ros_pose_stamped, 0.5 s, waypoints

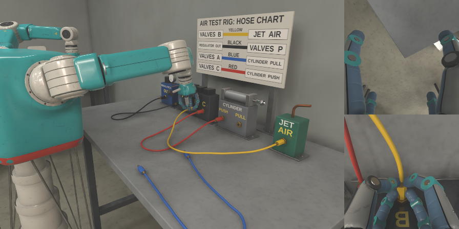R 623 -224 56, 21 -4 -98, 85 50 16, 13, tips 0 -10 121, 11 0 121, 0 16 122, -15 0 122. L 367 326 172, 0 0 -100, 0 -100 0, 126, tips 0 73 123, 73 0 123, 0 -73 123, -73 0 123. Base. Camera -237 -903 385, 70 64 -31, 67 -74 -1
right_pose: {position: {x: 0.6226, y: -0.2241, z: 0.0560}, orientation: {x: 0.497, y: 0.862, z: 0.033, w: 0.101}}
right_gripper: {position: 0.0131}
right_thumb: {thumb_x: 0.0000, thumb_y: -0.0105, thumb_z: 0.1211}
right_index: {index_x: 0.0112, index_y: 0.0000, index_z: 0.1212}
right_middle: {middle_x: 0.0000, middle_y: 0.0160, middle_z: 0.1223}
right_ring: {ring_x: -0.0151, ring_y: 0.0000, ring_z: 0.1225}
left_pose: {position: {x: 0.3674, y: 0.3265, z: 0.1716}, orientation: {x: -1.000, y: -0.002, z: -0.001, w: 0.002}}
left_gripper: {position: 0.1261}
left_thumb: {thumb_x: 0.0000, thumb_y: 0.0727, thumb_z: 0.1231}
left_index: {index_x: 0.0728, index_y: 0.0000, index_z: 0.1231}
left_middle: {middle_x: 0.0000, middle_y: -0.0728, middle_z: 0.1231}
left_ring: {ring_x: -0.0728, ring_y: 0.0000, ring_z: 0.1231}
base: {forward: 0.0000, left: 0.0000, turn_left: 0.000}

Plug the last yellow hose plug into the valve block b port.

right_pose: {position: {x: 0.6271, y: -0.2250, z: 0.0569}, orientation: {x: 0.497, y: 0.861, z: 0.033, w: 0.104}}
right_gripper: {position: 0.0001}
right_thumb: {thumb_x: 0.0000, thumb_y: 0.0204, thumb_z: 0.0932}
right_index: {index_x: -0.0287, index_y: 0.0000, index_z: 0.0774}
right_middle: {middle_x: 0.0000, middle_y: -0.0270, middle_z: 0.0774}
right_ring: {ring_x: 0.0278, ring_y: 0.0000, ring_z: 0.0765}
left_pose: {position: {x: 0.3695, y: 0.3264, z: 0.1707}, orientation: {x: -1.000, y: 0.000, z: 0.000, w: -0.001}}
base: {forward: 0.0003, left: 0.0000, turn_left: 0.000}
